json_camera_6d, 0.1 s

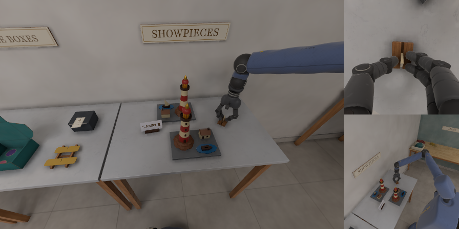R 342 21 859, 1 73 69, -79 -41 45, 15, tips 0 -19 176, 15 18 178, -15 19 178. Base. Camera 650, 0 -72 -69
{"arm": {"position": [0.342, 0.021, 0.859], "rotation": [-0.611, 0.548, -0.571, -0.792, -0.414, 0.449], "gripper": 0.015, "thumb": [0.000, -0.019, 0.176], "index": [0.015, 0.018, 0.178], "middle": [-0.015, 0.019, 0.178]}, "base": [0.000, 0.000, 0.000]}

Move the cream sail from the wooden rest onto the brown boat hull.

{"arm": {"position": [0.341, 0.020, 0.859], "rotation": [-0.611, 0.549, -0.571, -0.792, -0.414, 0.448], "gripper": 0.006, "thumb": [0.000, -0.014, 0.176], "index": [0.015, 0.013, 0.178], "middle": [-0.015, 0.015, 0.178]}, "base": [0.000, 0.000, 0.000]}
